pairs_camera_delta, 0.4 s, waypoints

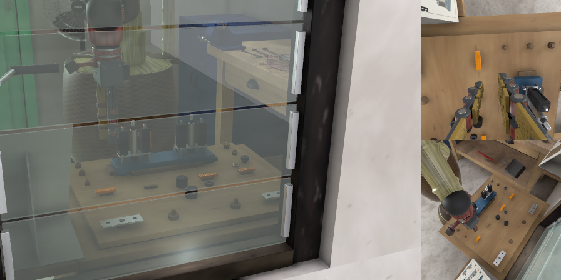R -233 -17 1312, -2 93 36, -39 -34 86, 24. Base. Camera 596, 2 -94 -34

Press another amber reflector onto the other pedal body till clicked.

position x=-13 y=+85 z=-8 rotation rx=-0.8 ry=+0.0 rz=+0.0 | base forward=+0 left=+0 turn_left=+0.0
